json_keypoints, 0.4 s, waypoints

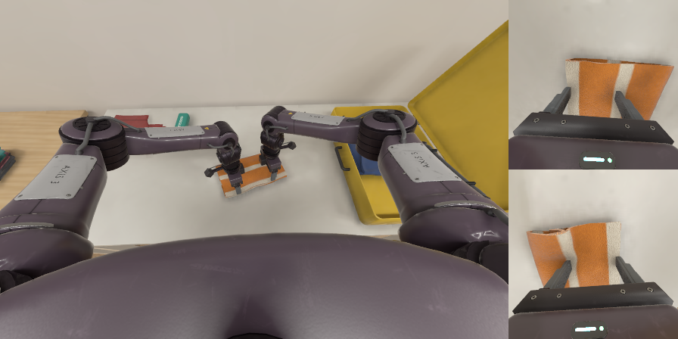R 501 -91 30, -5 -1 -100, -96 -29 6, 84. L 447 62 24, -5 -2 -100, 95 29 -6, 84. Base. Head -3 60. Camera 123 -3 704, 49 -3 -87, -5 -100 0
{"right": {"points": [507.8, -89.4, 149.6, 550.8, -76.0, 26.8, 451.7, -106.0, 32.6]}, "left": {"points": [453.9, 64.3, 144.2, 497.0, 77.2, 21.4, 397.9, 46.9, 27.4]}, "base": [0.0, 0.0, 0.000], "head": [-0.052, 1.048]}

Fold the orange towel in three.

{"right": {"points": [507.1, -89.7, 168.9, 548.8, -76.9, 46.5, 453.5, -105.8, 51.6]}, "left": {"points": [456.1, 65.7, 161.3, 496.2, 77.7, 38.3, 400.7, 49.4, 44.9]}, "base": [-0.2, 0.0, 0.000]}
